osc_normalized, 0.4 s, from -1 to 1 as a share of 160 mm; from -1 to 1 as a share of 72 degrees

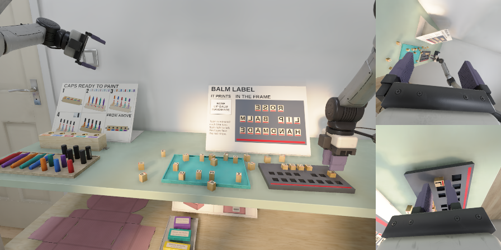R 300 -513 855, 1 0 -100, -95 -32 0, 29. L 224 327 1194, 62 -66 -42, 27 -32 91, 94. Base. Camera -434 -331 1151, 89 38 -27, 39 -92 0

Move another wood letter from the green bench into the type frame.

[0.181, 0.302, 0.019, -0.003, -0.001, 0.336, 0.32, 0.000, 0.000, 0.000, 0.000, 0.000, 0.000, -1.00, 0.000, 0.000, 0.000]
